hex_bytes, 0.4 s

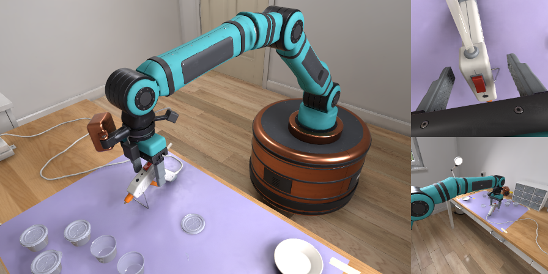R -159 496 544, 0 100 0, 78 0 -62, 72. Camera 567, -2 58 81, 100 4 0

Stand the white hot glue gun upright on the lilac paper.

8358014AE80080080057B
